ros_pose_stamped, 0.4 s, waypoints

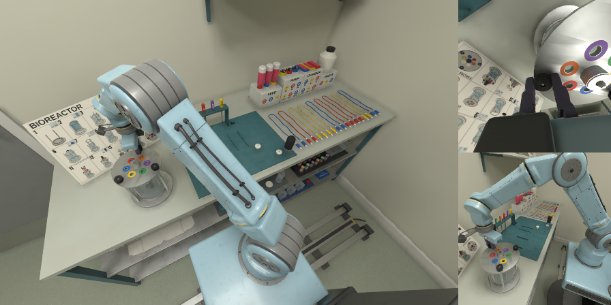R 574 259 188, 0 0 -100, -98 17 0, 24. Base. Camera 8 150 710, 56 -28 -78, -45 -90 0
pose: {position: {x: 0.5738, y: 0.2587, z: 0.1881}, orientation: {x: 0.643, y: -0.766, z: 0.001, w: 0.000}}
gripper: {position: 0.0239}
base: {forward: 0.0000, left: 0.0000, turn_left: 0.000}

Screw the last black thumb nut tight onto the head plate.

pose: {position: {x: 0.5733, y: 0.2598, z: 0.1881}, orientation: {x: 0.641, y: -0.768, z: 0.001, w: 0.000}}
gripper: {position: 0.0361}
base: {forward: 0.0000, left: 0.0001, turn_left: 0.000}
